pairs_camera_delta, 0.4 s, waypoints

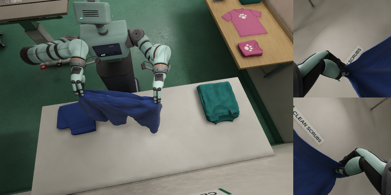R -286 -16 594, -3 89 46, 5 46 -89, 0, tips 14 31 105, 19 41 105, 3 37 104. L 44 13 580, 3 89 46, 8 -47 88, 0, tips 15 -31 105, 19 -43 106, 4 -37 104. Base. Camera 1147, 0 -37 -93

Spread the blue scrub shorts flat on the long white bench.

R: position x=+0 y=+0 z=+0 rotation rx=-0.1 ry=+0.0 rz=-0.1 thumb thumb_x=+5 thumb_y=+41 thumb_z=-27 index index_x=-6 index_y=-28 index_z=-18 middle middle_x=+2 middle_y=-11 middle_z=-8 | L: position x=+0 y=+0 z=+0 thumb thumb_x=+4 thumb_y=-39 thumb_z=-26 index index_x=-5 index_y=+29 index_z=-18 middle middle_x=+1 middle_y=+11 middle_z=-8 | base forward=+0 left=+0 turn_left=+0.0
